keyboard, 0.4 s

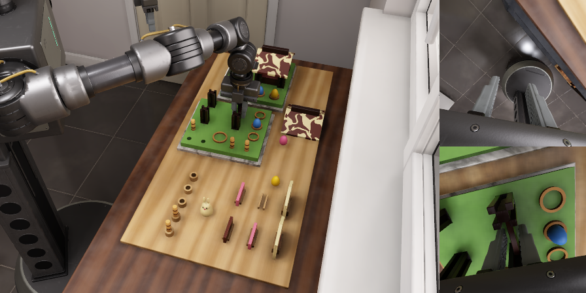R 64 940 1034, -1 100 -1, 96 1 -27, 19. L -229 796 1318, 0 100 0, 29 0 -96, 40. Camera 1006, 0 73 69, 100 0 0

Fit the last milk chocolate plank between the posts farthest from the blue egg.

R> a3 r52 s22 z3
